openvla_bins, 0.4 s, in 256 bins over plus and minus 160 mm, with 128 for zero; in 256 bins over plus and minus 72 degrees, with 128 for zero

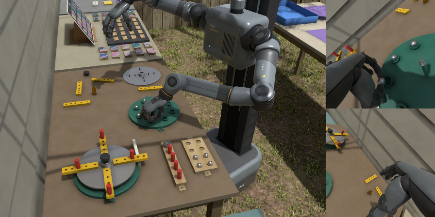R -206 -365 1419, 0 81 58, -81 34 -47, 96, tips 17 -13 122, 29 106 123, 6 107 125, -18 107 121. L -51 52 1361, 1 81 59, 96 -17 22, 5, tips 16 -30 107, 25 -59 109, 6 -45 64, -13 -42 57. Base. Camera 871, 0 -81 -58

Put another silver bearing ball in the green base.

128 128 128 128 128 128 255 128 128 128 128 128 128 128 128 128 128 128 128 123 132 138 128 128 128 0 128 128 128 128 128 128 128 128 128 128 128 128 128 128 128
